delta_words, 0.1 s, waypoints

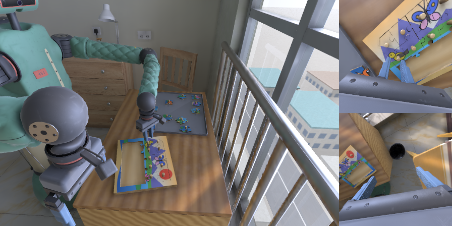R -169 377 237, 0 100 0, -26 0 -96, 110. L -94 645 725, 0 100 0, -65 0 -76, 26. Base. Camera 702, 1 56 83, 100 -2 0

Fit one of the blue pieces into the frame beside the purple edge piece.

R right 1 tipaway 0 L right 12 up 10 away 20 cw 1 B500500500
